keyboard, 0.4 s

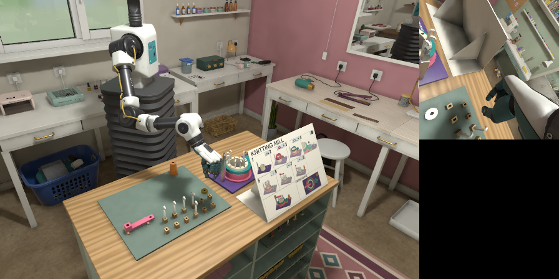R 21 706 921, -4 98 -19, 94 -2 -35, 5, tips 15 32 125, 15 62 126, 6 44 74, -10 40 66, -21 39 60. Base. Camera 1672, 1 51 86, 100 -2 0

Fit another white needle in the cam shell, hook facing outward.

> a25 f8 s27 k5 q23 j1 x1
